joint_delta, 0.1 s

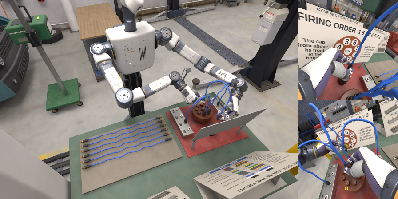R joints 68 -3 -89 94 6 -75 147, 532 251 179, 33 77 -55, 92 -40 -1, 2, tips 15 35 124, 16 59 126, 7 45 63, -11 43 56, -22 42 51. L joints 45 41 -24 66 100 -64 7, 668 268 167, -10 -83 -55, -99 12 0, 3, tips 16 -33 124, 16 -59 126, 7 -45 63, -10 -43 56, -22 -42 51. Torso joints 789. Base. Camera 1010 -290 902, -63 26 -73, 41 91 -4

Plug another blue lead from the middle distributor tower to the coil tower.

R486484488460482526509498t502525490i504476490m500500501r500500500l501500500 L480488499498498518483497t501487496i502513496m500500501r500500500l501501500 T501 B500500500
